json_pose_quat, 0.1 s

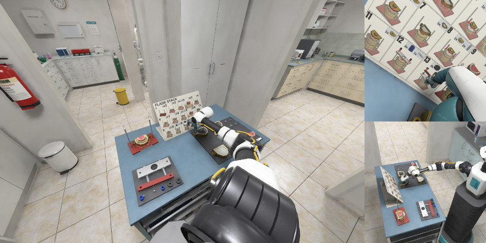R 425 -655 944, 0 0 -100, 95 -33 0, 96, tips 15 -11 123, 23 102 125, 6 104 125, -10 40 66, -21 39 59. Base. Head -51 38. Camera 46 -74 1558, 50 -61 -62, -77 -63 0
{"arm": {"position": [0.425, -0.655, 0.944], "rotation": [0.002, 0.814, 0.581, -0.001], "gripper": 0.096, "thumb": [0.015, -0.011, 0.123], "index": [0.023, 0.102, 0.125], "middle": [0.006, 0.104, 0.125], "ring": [-0.010, 0.040, 0.066], "little": [-0.021, 0.039, 0.059]}, "base": [0.000, 0.000, 0.000], "head": [-0.883, 0.663]}

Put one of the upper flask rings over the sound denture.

{"arm": {"position": [0.398, -0.701, 0.938], "rotation": [0.001, 0.820, 0.572, -0.001], "index": [0.024, 0.104, 0.125], "middle": [0.006, 0.105, 0.125]}}
